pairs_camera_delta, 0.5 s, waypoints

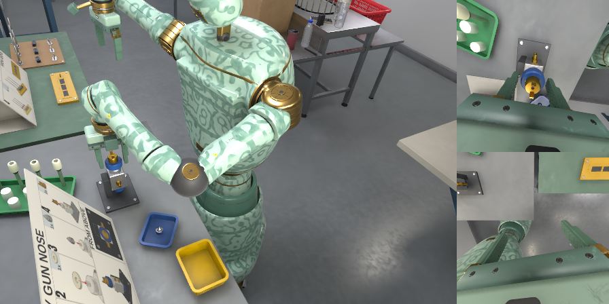R -379 -331 1088, -8 75 66, -65 -54 53, 110. L -325 25 962, -9 74 66, 91 -21 36, 56. Base. Camera 821, 9 -74 -66

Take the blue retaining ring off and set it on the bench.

R: position x=-1 y=+0 z=+0 rotation rx=+0.2 ry=-0.2 rz=+0.3 | L: position x=+0 y=+0 z=+0 grip=-35 | base forward=+0 left=+0 turn_left=+0.0
